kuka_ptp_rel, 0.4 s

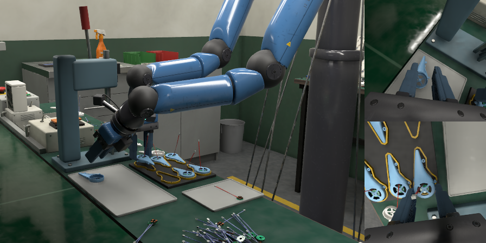R joints -27 23 64 0 -87 98, 521 5 39, 0 0 -100, 95 33 0, 39. L joints -1 20 64 38 -56 120, 656 92 75, 48 -52 -71, -74 -68 0, 30. Torso joints 718. Base. Camera 740 1178 426, -28 -93 -24, -96 28 1

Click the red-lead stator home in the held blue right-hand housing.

R: PTP_REL {A1 -0.25, A2 0.79, A3 -3.11, A4 -0.39, A5 1.99, A6 0.28}
R: GRIP(29.0)
L: PTP_REL {A1 -2.86, A2 7.61, A3 -17.81, A4 4.07, A5 9.61, A6 -5.62}
L: GRIP(34.5)
